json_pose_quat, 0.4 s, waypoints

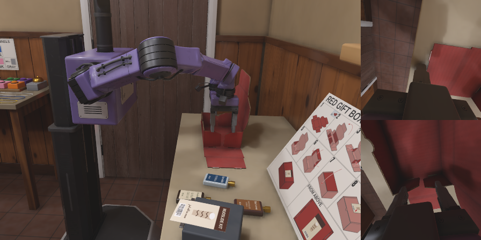R 509 -113 861, 0 0 -100, 100 3 0, 66. L 496 268 792, 0 0 -100, 4 -100 0, 0. Base. Camera 416 -1096 1245, -6 94 -34, 100 7 2
{"right": {"position": [0.509, -0.113, 0.861], "rotation": [0.003, 0.698, 0.716, 0.000], "gripper": 0.066}, "left": {"position": [0.496, 0.268, 0.792], "rotation": [0.000, 1.000, 0.022, 0.002], "gripper": 0.000}, "base": [0.000, 0.000, 0.000]}

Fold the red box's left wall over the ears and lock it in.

{"right": {"position": [0.509, -0.114, 0.853], "rotation": [0.002, 0.699, 0.715, -0.002]}, "left": {"position": [0.499, 0.259, 0.802], "rotation": [0.001, 1.000, 0.019, 0.001]}, "base": [0.000, 0.000, -0.001]}
